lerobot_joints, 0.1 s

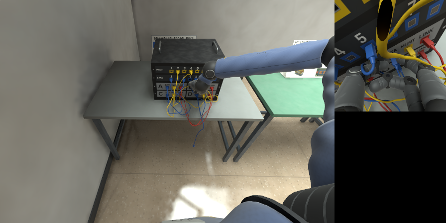R joints 97 54 -119 108 -47 -49 -88, 887 -425 937, 69 -26 -67, -61 -71 -35, 0, tips 0 -15 170, 15 24 179, -15 -25 119. Torso joints 754. Base. Head -14 46. Camera 135 -27 1570, 67 -16 -73, -24 -97 0
{"j1.pos": 96.8, "j2.pos": 54.0, "j3.pos": -119.5, "j4.pos": 108.1, "j5.pos": -46.8, "j6.pos": -48.8, "j7.pos": -88.0, "grip.pos": 0, "thumb_x.pos": 0.0, "thumb_y.pos": -14.9, "thumb_z.pos": 170.2, "index_x.pos": 15.2, "index_y.pos": 23.8, "index_z.pos": 178.5, "middle_x.pos": -15.2, "middle_y.pos": -25.1, "middle_z.pos": 118.8, "t1.pos": 753.6, "forward.pos": 0.0, "left.pos": 0.0, "turn_left.pos": 0.0, "pan.pos": -13.7, "tilt.pos": 46.2}

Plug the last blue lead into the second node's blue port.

{"j1.pos": 97.8, "j2.pos": 54.7, "j3.pos": -120.0, "j4.pos": 111.9, "j5.pos": -49.8, "j6.pos": -50.4, "j7.pos": -84.5, "grip.pos": 0, "thumb_x.pos": 0.0, "thumb_y.pos": -14.9, "thumb_z.pos": 169.7, "index_x.pos": 15.2, "index_y.pos": 27.8, "index_z.pos": 175.5, "middle_x.pos": -15.2, "middle_y.pos": -25.2, "middle_z.pos": 118.7, "t1.pos": 753.2, "forward.pos": 0.0, "left.pos": 0.0, "turn_left.pos": 0.0, "pan.pos": -13.6, "tilt.pos": 46.2}
